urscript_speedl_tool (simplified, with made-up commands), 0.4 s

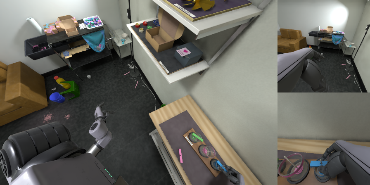R 580 807 -163, -31 79 53, 94 15 32, 2, tips 15 35 124, 22 60 125, 5 45 63, -12 43 56, -28 40 51. L -235 686 222, 34 78 52, 83 1 -56, 96, tips 15 12 123, 26 -105 124, 5 -106 125, -16 -106 122, -40 -102 103. Base. Camera 903, 0 89 46, 100 0 0

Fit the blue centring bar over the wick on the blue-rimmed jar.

right: speedl(in_tool([-0.008, 0.002, 0.011, 0.00, 0.00, 0.00]), a=5)
right: rq_move(243)
right: set_thumb([-0.011, -0.046, 0.014])
right: set_index([0.002, 0.044, 0.017])
right: set_middle([0.000, 0.000, 0.000])
right: set_ring([0.000, 0.000, 0.000])
right: set_little([0.000, 0.000, 0.000])
left: speedl(in_tool([0.000, 0.000, 0.000, 0.00, 0.00, 0.00]), a=5)
left: rq_move(0)
left: set_thumb([0.000, 0.000, 0.000])
left: set_index([0.000, 0.000, 0.000])
left: set_middle([0.000, 0.000, 0.000])
left: set_ring([0.000, 0.000, 0.000])
left: set_little([0.000, 0.000, 0.000])
set_base([0.000, 0.000, 0.000])
